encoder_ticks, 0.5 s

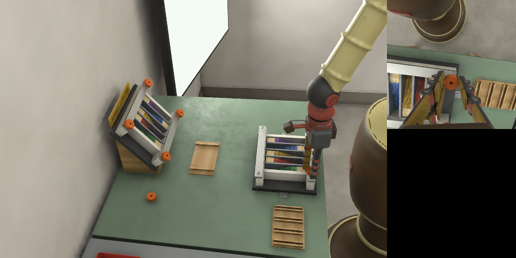R joints -30 -10 42 117 0 30 -161, 346 182 99, 0 0 -100, -19 98 0, 27. Torso joints 186. Base. Camera 451 1081 1022, 20 -73 -65, -98 -19 -8
1707,1937,2527,3384,2045,2390,222,27,186,0,0,2048

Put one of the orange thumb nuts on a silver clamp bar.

1708,1942,2534,3383,2046,2379,221,18,186,0,0,2048
